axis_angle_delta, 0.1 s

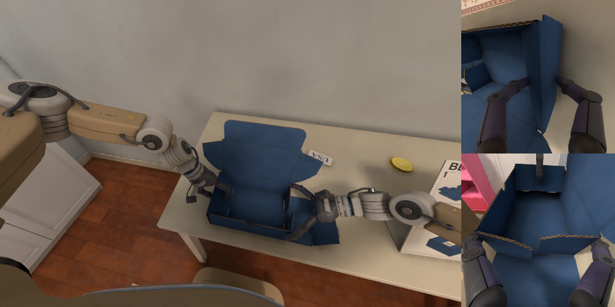R 391 -102 833, -2 88 -47, 100 2 0, 126, tips 0 -92 134, 0 91 135. L 387 114 832, 4 -46 -89, -1 89 -46, 41, tips 0 38 146, 0 -20 145. Base. Camera 120 17 1371, 65 15 -75, 22 -98 0

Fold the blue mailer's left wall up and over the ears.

right position: 0.0 0.0 0.0; thumb: 0.0 0.3 0.1; index: 0.0 -0.4 0.2
left position: 0.0 0.3 -0.6; rotation: 0.80 0.55 -0.23 4.4; gripper: 2.8; thumb: 0.0 -0.6 -0.1; index: 0.0 0.9 -0.2
base: 0.0 0.0 0.0
